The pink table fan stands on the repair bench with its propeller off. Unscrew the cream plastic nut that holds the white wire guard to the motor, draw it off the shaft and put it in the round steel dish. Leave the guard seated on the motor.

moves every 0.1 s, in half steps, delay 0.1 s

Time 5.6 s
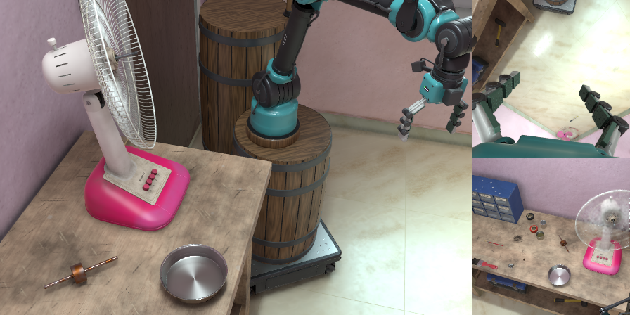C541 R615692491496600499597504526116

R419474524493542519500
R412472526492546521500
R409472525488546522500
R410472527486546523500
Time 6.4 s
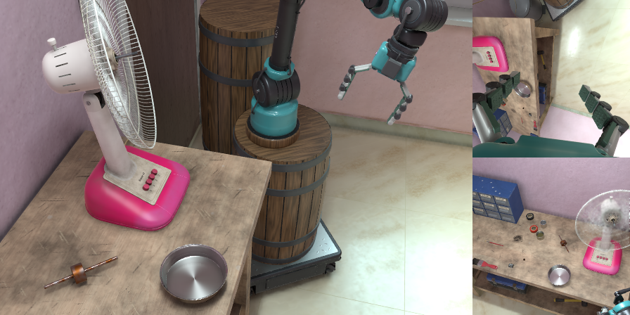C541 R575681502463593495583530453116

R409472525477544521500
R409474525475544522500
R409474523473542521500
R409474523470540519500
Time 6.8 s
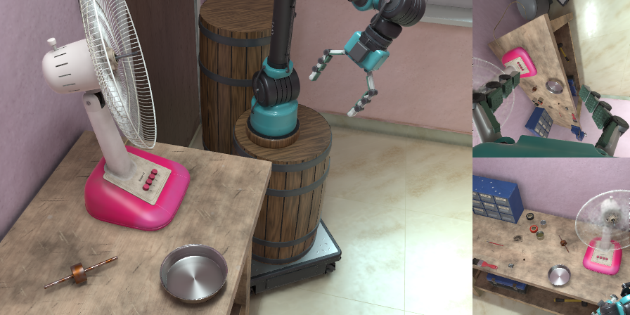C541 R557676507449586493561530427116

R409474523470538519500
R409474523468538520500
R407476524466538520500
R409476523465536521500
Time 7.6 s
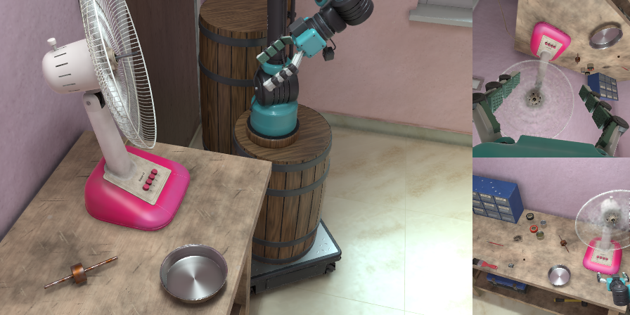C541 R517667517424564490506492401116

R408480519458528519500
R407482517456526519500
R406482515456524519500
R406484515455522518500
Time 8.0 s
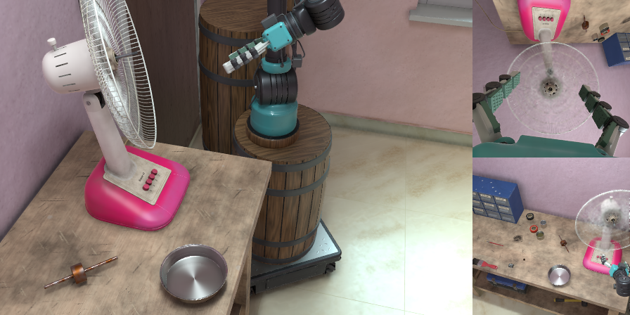C541 R496663521414549488490460409116

R408486513453520518500
R407488511453518518500
R406492507451516517500
R406494505451514517500
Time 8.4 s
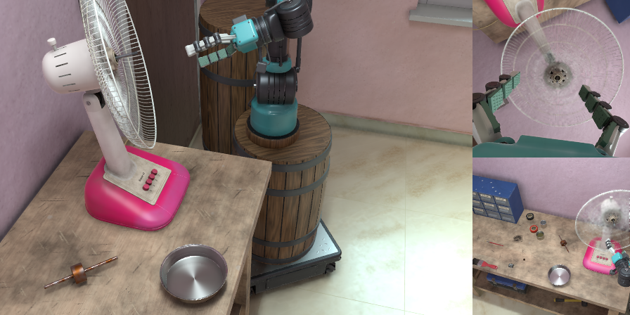C541 R476661523407533488484430430116

R411498503459510516500
R423502500472506510500
R441502497483502505500
R460502497
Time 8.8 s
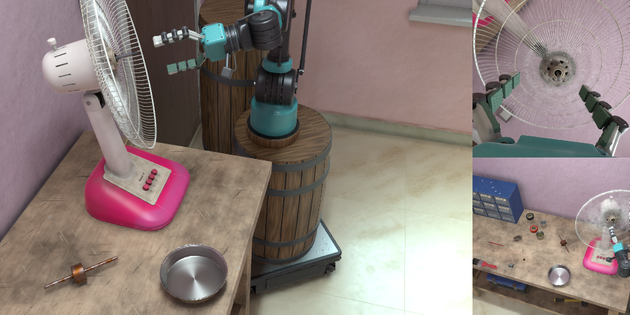C541 R456661524403521487487412454116

R479502498
hold
hold
hold
hold
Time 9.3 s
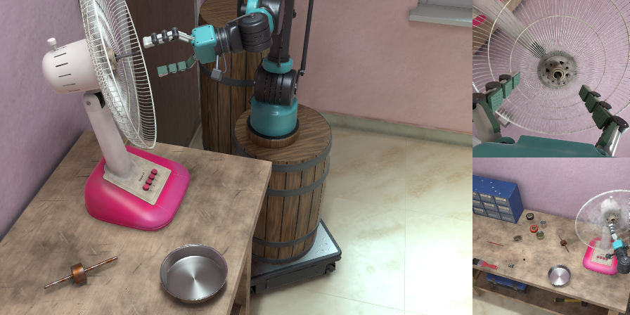C541 R453661523403520487488412454116

hold
R502496501
hold
R501496504
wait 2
R489488499501500502460
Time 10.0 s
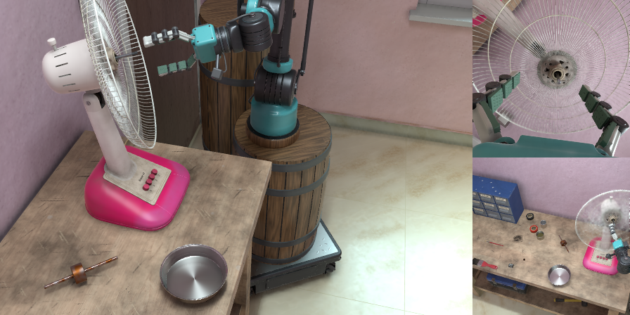C541 R453661523403520487488412454116

R474480497501500502460
R460482497498500501460
R453486497
R451492496499500502461
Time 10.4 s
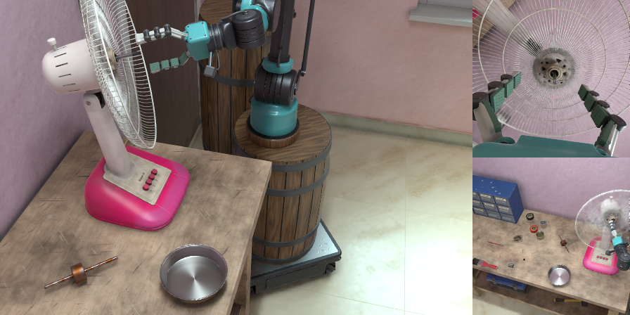C541 R448659523403520487488412454109

R455498495
R463502496
R472504496
R479502498
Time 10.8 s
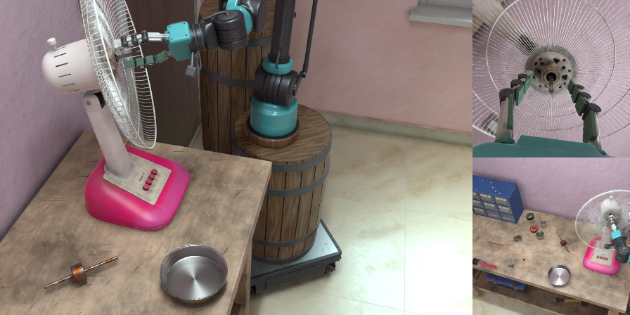C541 R438658521403519487489411455072

R484500501
R492500500
hold
hold
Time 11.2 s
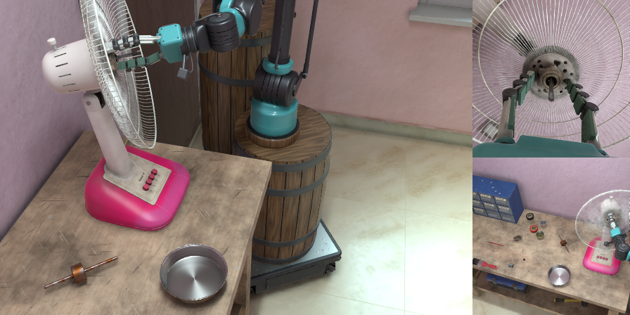C541 R434659521403519486489411455070

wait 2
R501496502500500500460
R501496502500500500460
R501496504500500500460
hold
R502498501500500500460
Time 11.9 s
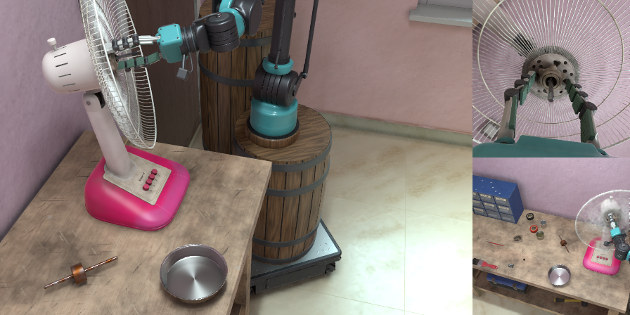C541 R434659521403519486489412455062

R501496502500500500460
R501496504500502500490
R501496504500502500490
R501496504502500501490
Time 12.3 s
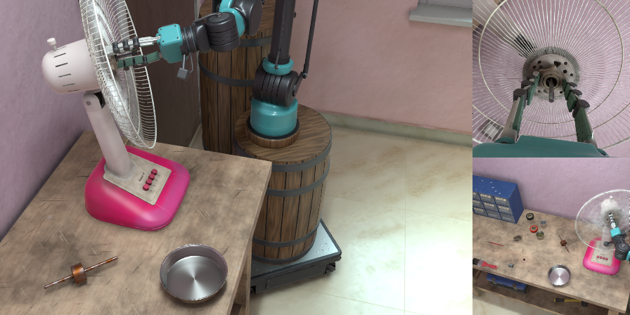C541 R434659521403519487489411455049

R501496504513498502500
R501496502528494504500
R501496502546490507500
R501496502562488511500
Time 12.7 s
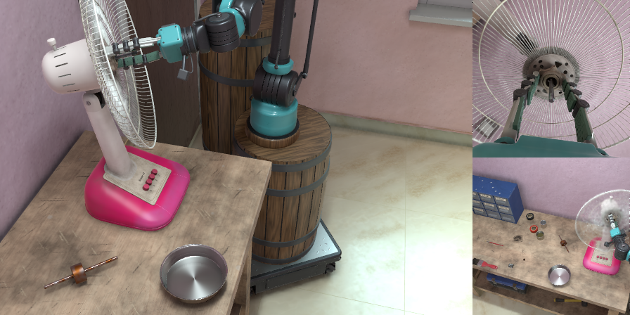C541 R434659521403519487491416447049

R502496501577486513500
R502496501586484514500
R502496501592482514500
R502496501596482515500
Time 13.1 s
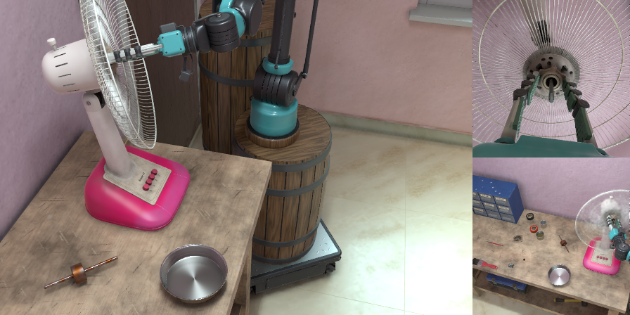C541 R434659521403519486504455411049

R502496501599482517500
R501496502599482517500
R501496504597482517500
R501496504597482517500
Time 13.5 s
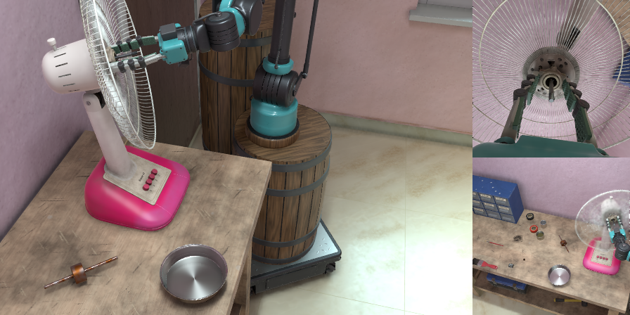C541 R434659520403519485520528406049

R501496504597482517500
R503496503597482517500
R502496501599482518500
R502496501599482518500
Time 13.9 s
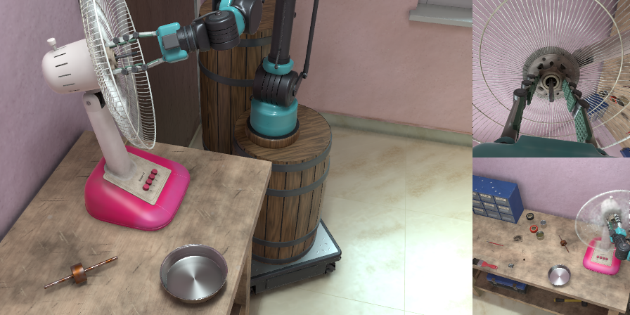C541 R434659520403520485525589462049

R501496504597482517500
R501496504597482517500
R501496504597480517500
R501496504597480517500
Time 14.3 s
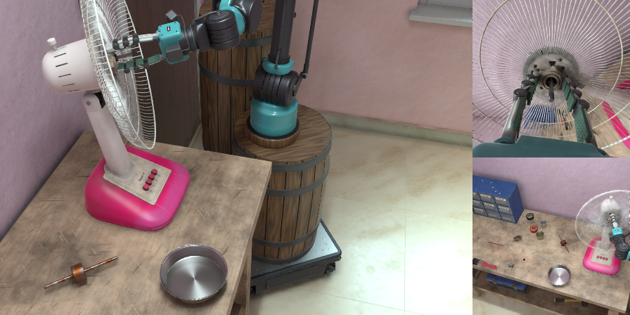C541 R434659520403521486516595527049

R501496504597480519500
R501496504597480519500
R501496504597480517500
R501496504597480517500
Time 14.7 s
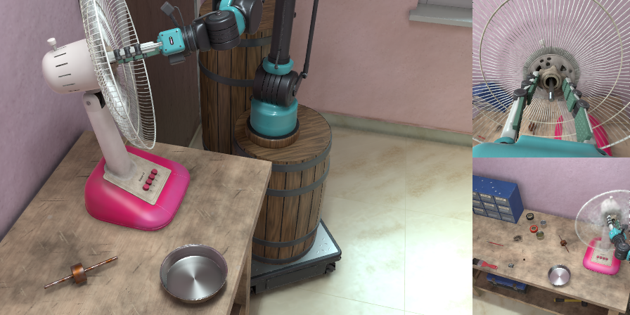C541 R434659520403521486497543590049

R501496504597480517500
R501496504597480517500
R501496504597480517500
R501496504597480517500
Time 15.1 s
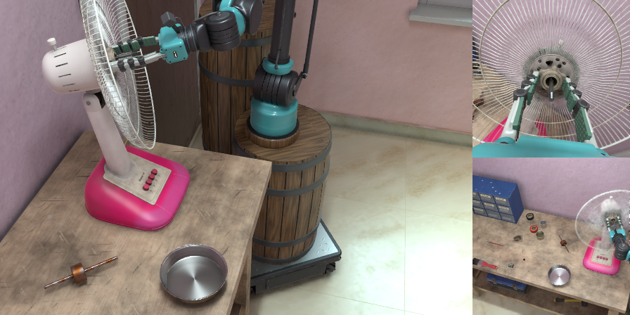C541 R434659520403521487483479596049

R501496504586482514500
R501496504569486513500
R501496504540492507500
hold
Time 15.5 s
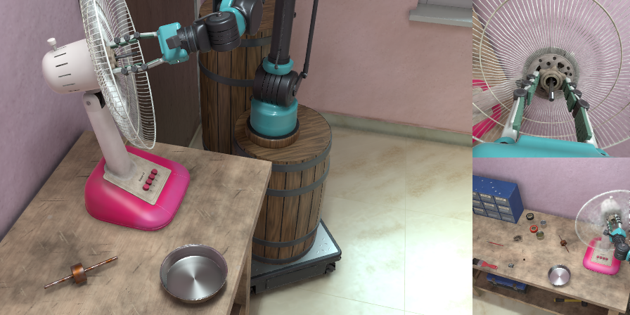C541 R434659520403520487476425562049

R501496504502500501500
hold
hold
R501496504498500501521
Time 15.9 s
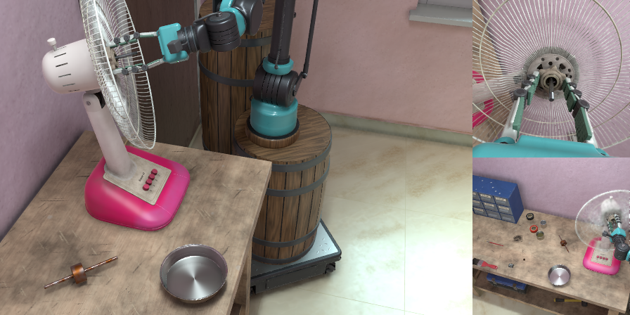C541 R434659521403520487476421556049

hold
hold
hold
hold
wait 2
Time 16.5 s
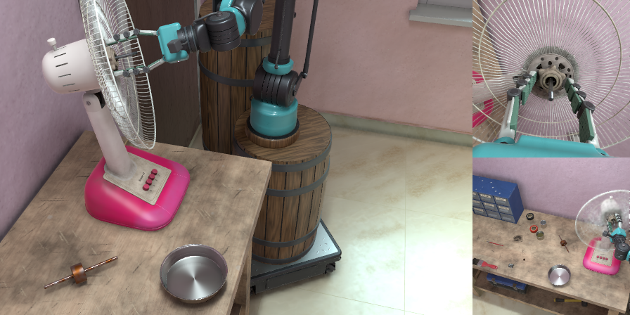C541 R434659521403520487476421556070

hold
R502498501494502500500
R502498501465508496500
R501498502432514489500
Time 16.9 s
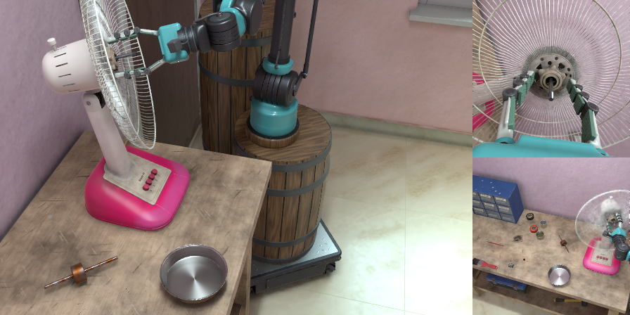C541 R434659521403519487477428566070

R501496502410518485500
R501496502399520484500
R502498501395520485500
R502498501394522486500
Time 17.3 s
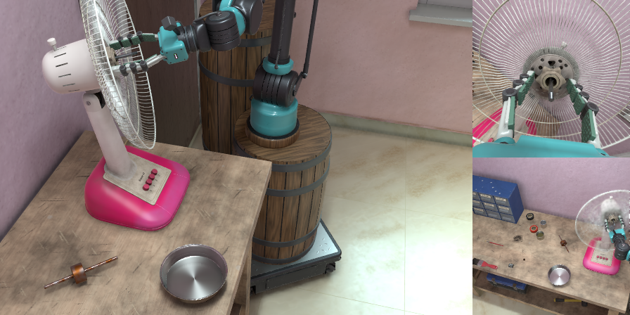C541 R434659521403520487483484597070

R501496502393522484500
R501496502393520484500
R501498504393520484500
R501498504395522483500
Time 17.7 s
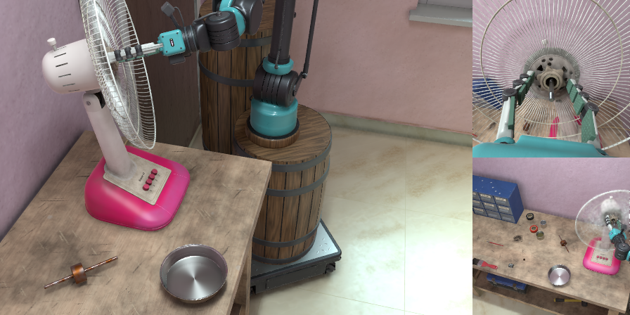C541 R434659521403520486503569573070

R501498502395522483500
R502496501393522484500
R502496501393522484500
R501498502395520483500
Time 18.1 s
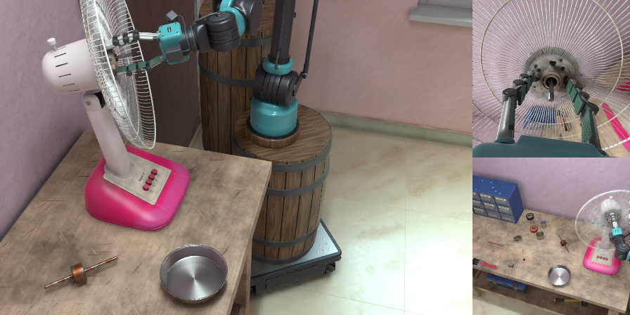C541 R434659521403520486518598509070

R501498502395520483500
R501496504393522484500
R503496503393522484500
R502498501395520483500
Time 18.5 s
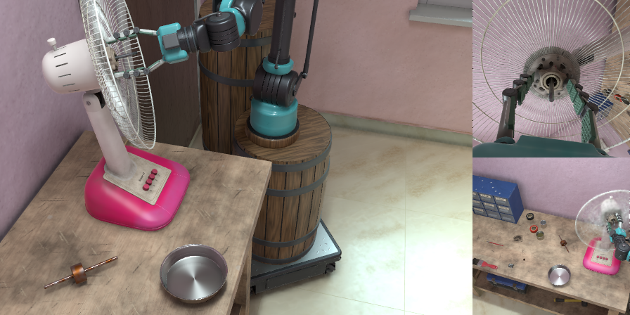C541 R434659521403519486523570433070

R501498502395520483500
R501498502393522484500
R501496502393522484500
R502496501393522484500
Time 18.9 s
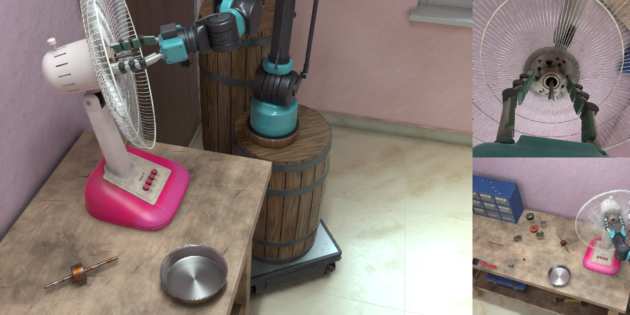C541 R434659520403519486511487402070

R503496503395520483500
R501498502395520483500
R501498502404520485500
R501498502419516489500
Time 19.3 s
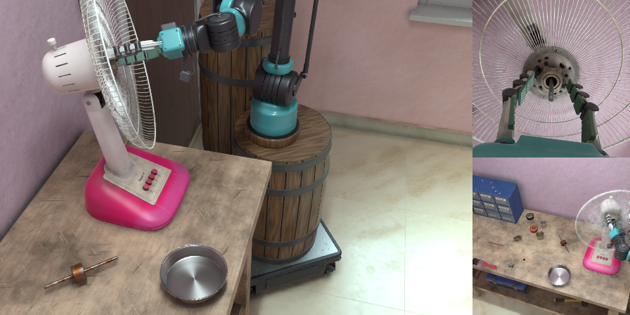C541 R434659521403519487492421439070

R502496501452508493500
hold
R501498504498500499500
R501498504
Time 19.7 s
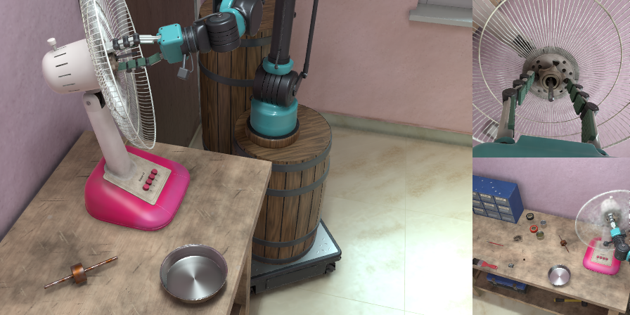C541 R434659520403519487488410458070

R501496502500500500460
R502496501501500502460
R502498501501500502460
R501498502500500500500
